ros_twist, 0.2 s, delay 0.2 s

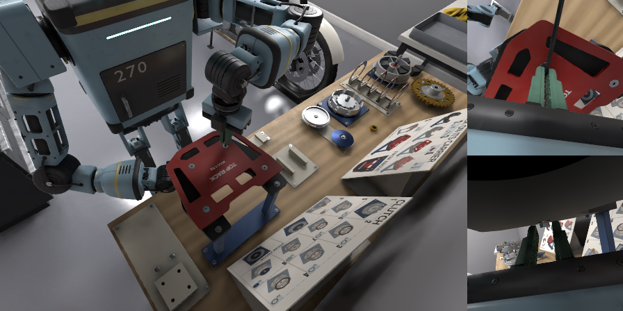R 397 45 168, 45 76 47, 86 -51 0, 21. L 401 47 253, 0 0 -100, 94 33 0, 4. Base. Camera 717 -216 771, -42 39 -82, 63 77 5

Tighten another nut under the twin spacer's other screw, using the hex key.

right_twist: {linear: {x: 0.001, y: -0.003, z: -0.004}, angular: {x: 0.00, y: 0.00, z: -0.30}}
right_gripper: {position: 0.021}
left_twist: {linear: {x: 0.000, y: 0.000, z: 0.000}, angular: {x: 0.00, y: 0.00, z: 0.00}}
left_gripper: {position: 0.000}
cmd_vel: {linear: {x: 0.000, y: 0.000}, angular: {z: 0.00}}
